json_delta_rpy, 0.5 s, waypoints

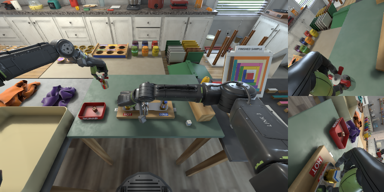R 481 93 889, 45 -1 -89, 0 100 -1, 31, tips 14 15 124, 15 80 125, 6 44 73, -10 40 62, -22 40 57. L 596 234 994, 1 0 -100, -71 70 -1, 10, tips 16 -29 124, 15 -64 125, 7 -45 62, -10 -43 56, -22 -41 51. Base. Head 0 48. Camera 103 2 1391, 67 0 -75, 0 -100 0

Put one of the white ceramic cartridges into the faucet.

{"right": {"position": {"x": 0.9, "y": -1.1, "z": 2.3}, "rotation": {"roll": 0.0, "pitch": 0.0, "yaw": -0.1}, "grip": 0.27, "thumb": {"thumb_x": 3.0, "thumb_y": 3.3, "thumb_z": 0.7}, "index": {"index_x": 0.0, "index_y": -3.4, "index_z": 0.2}, "middle": {"middle_x": 0.1, "middle_y": 0.0, "middle_z": 0.7}, "ring": {"ring_x": 0.0, "ring_y": 0.0, "ring_z": 3.2}, "little": {"little_x": 0.5, "little_y": -0.6, "little_z": 2.6}}, "left": {"position": {"x": 0.1, "y": -0.4, "z": 0.6}, "grip": 0.00, "thumb": {"thumb_x": 1.3, "thumb_y": -17.8, "thumb_z": -5.8}, "index": {"index_x": 2.7, "index_y": 18.0, "index_z": -5.9}, "middle": {"middle_x": 0.0, "middle_y": 0.0, "middle_z": -0.1}, "ring": {"ring_x": -0.3, "ring_y": 0.5, "ring_z": 0.4}, "little": {"little_x": 0.4, "little_y": 0.0, "little_z": -0.1}}, "base": {"forward": 0.0, "left": -0.1, "turn_left": 0.0}}
